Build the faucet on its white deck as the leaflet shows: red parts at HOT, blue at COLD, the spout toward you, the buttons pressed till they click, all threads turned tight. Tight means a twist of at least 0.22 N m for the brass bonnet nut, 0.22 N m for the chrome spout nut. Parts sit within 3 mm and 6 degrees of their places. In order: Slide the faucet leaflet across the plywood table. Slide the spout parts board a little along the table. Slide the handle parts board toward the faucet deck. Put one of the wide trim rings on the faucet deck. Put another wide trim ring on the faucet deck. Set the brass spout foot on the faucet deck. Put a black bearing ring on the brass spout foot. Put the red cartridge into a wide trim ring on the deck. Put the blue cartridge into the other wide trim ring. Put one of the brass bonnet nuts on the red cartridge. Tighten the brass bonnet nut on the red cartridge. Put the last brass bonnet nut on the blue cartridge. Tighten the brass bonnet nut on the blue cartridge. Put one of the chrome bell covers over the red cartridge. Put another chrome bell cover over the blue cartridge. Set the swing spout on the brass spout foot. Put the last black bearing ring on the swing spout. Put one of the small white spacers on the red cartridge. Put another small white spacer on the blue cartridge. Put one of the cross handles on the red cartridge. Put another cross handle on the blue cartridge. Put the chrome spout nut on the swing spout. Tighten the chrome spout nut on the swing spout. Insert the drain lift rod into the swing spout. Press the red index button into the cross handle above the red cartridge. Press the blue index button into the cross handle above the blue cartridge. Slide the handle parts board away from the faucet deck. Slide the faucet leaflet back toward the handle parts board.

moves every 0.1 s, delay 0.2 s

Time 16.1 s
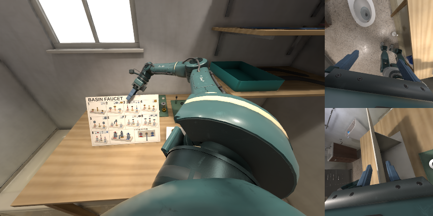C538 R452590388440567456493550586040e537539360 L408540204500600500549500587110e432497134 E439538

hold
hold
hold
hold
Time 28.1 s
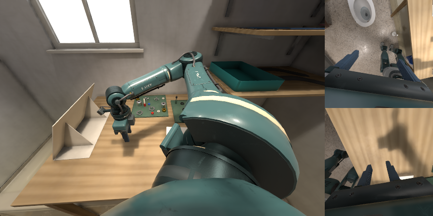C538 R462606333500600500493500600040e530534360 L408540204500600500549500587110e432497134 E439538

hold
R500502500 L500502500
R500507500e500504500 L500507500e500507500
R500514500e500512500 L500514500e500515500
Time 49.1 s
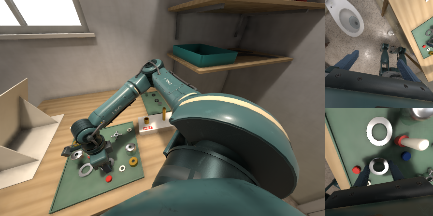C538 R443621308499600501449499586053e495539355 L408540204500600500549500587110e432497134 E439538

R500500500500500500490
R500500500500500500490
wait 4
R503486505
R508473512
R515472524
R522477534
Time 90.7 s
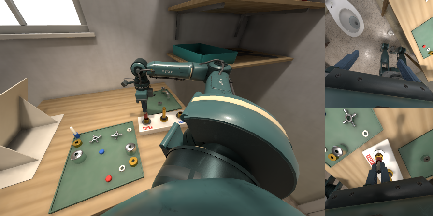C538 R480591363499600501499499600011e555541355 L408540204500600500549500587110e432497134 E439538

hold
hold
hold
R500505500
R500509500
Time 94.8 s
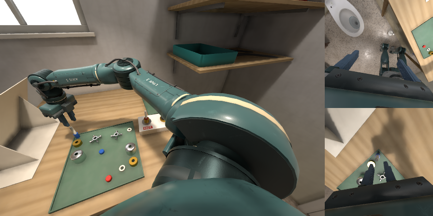C538 R391595344486599503516500599028e475535341 L408540204500600500549500587110e432497134 E439538

hold
hold
hold
hold
hold
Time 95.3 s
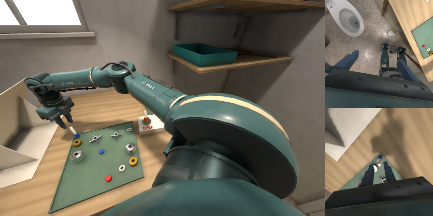C538 R388596343485599503516500599028e471537338 L408540204500600500549500587110e432497134 E439538

R500513501
R501526501
R501528500
R500520500
R500511500
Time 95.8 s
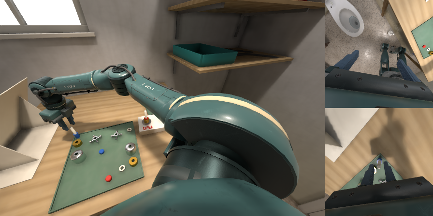C538 R389602344485599503516499599028e471540338 L408540204500600500549500587110e432497134 E439538

hold
hold
hold
R500499500500501500472
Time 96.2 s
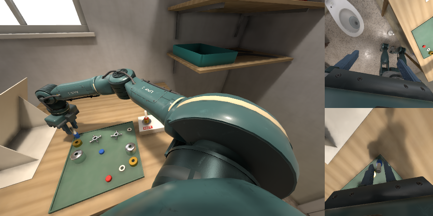C538 R389608344485599503516499599028e471543338 L408540204500600500549500587110e432497134 E439538

hold
R500500500
hold
hold
hold
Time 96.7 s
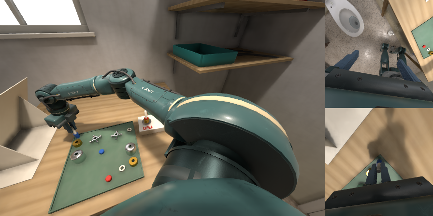C538 R389607344485599503517499599011e471542338 L408540204500600500549500587110e432497134 E439538

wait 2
R506486501e504487505
R514473503500502500500e514480513
R528470507500504500500e530478523
R542477510500506500500
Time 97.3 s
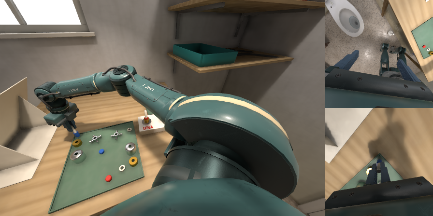C538 R390603344485599503517499599011e472540339 L408539204500600500549500587110e432497134 E439538

R549482512500507499500
R551485512499507499500
R551486512499507500500
R552486512500508500500
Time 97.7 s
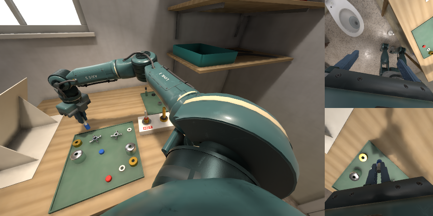C538 R408594348485599505526499597011e488532350 L408540204500600500549500587110e432497134 E439538

R552486512500508499500
R551486512500507499500
R551487512500507499500
R551487512499508499500
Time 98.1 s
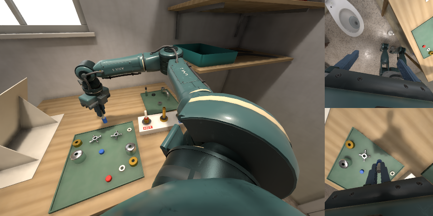C538 R430588353486599506537499593011e510529358 L408540204500600500549500587110e432497134 E439538

R551486513499508499500
R551486513500507500500
R552487512500507500500
R552487512500507499500
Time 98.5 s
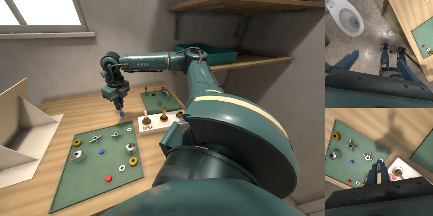C538 R453582358486599507547500588011e532531360 L408540204500600500549500587110e432497134 E439538

R552489513500508499500
R552491513500508499500
R553494513500508499500
R553496513500507499500
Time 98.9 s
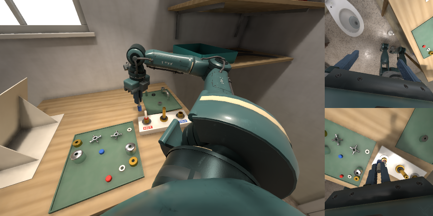C538 R475577364487599509556500583011e553538356 L408540204500600500549500587110e432497134 E439538

R553498513500507499500e533528478
R553500513500508500500e532528475
R552505512500508500500e531521472
R551511512500507499500e531510470
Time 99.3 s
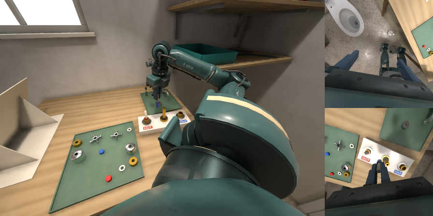C538 R498576369488599510565500576011e570549347 L408540204500600500549500587110e432497134 E439538

R548518512500507499500e532501467
R544524511500507499500e529495467
R535527509500505500500e523496471
R525526506500503500500
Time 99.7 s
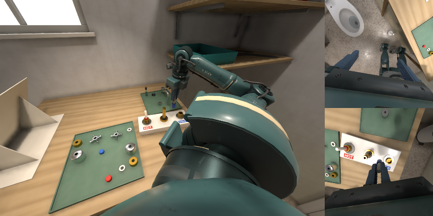C538 R520582374490599511573500568011e584555334 L408540204500600500549500587110e432497134 E439538

R513516503500502500500
hold
R500500500
hold
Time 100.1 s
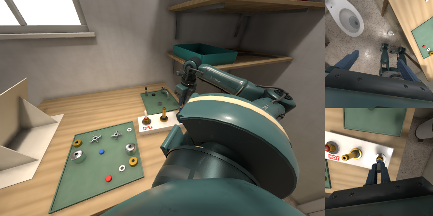C538 R529591376490599511576500565011e591554324 L408540204500600500549500587110e432497134 E439538

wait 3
R500504500
R500508500
R500509500
R500508500
hold
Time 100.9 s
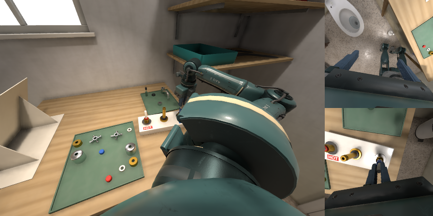C538 R529592376490599511576500565011e591554324 L408540204500600500549500587110e432497134 E439538

hold
hold
R500506500
R500512500
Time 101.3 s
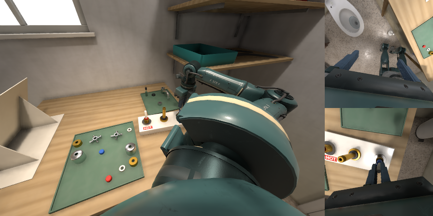C538 R529594376490599511576500565011e592554324 L408540204500600500549500587110e432497134 E439538

R500513500
R500509500e501504498
R500505499
hold
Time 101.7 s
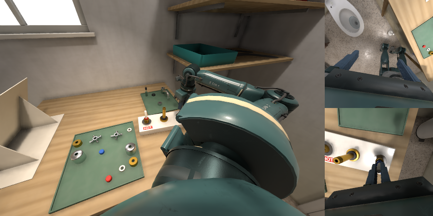C538 R529598376490599511576500565011e592554323 L408540204500600500549500587110e432497134 E439538

R500501500500500500500
hold
R500501500500500500510
hold
R500498500
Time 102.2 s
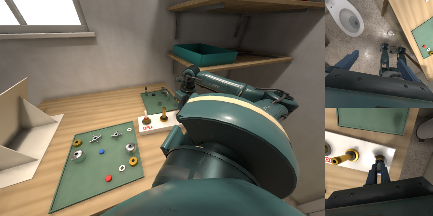C538 R529599376490599512576500565011e592555323 L408540204500600500549500587110e432497134 E439538

R500485500
R498473498
R490474488499504500500
R480482477499509499528e495499509
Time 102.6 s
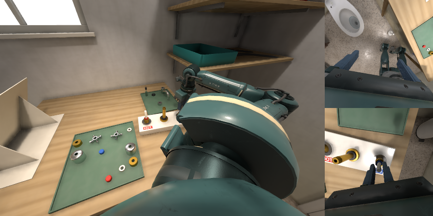C538 R529597376490599512576500565021e592555323 L408540204500600500549500587110e432497134 E439538

R473495469499512499500e491500512
R469506465498514499500e491497514
R468512463497514499500e489494517
R468513463497514499500e485493521
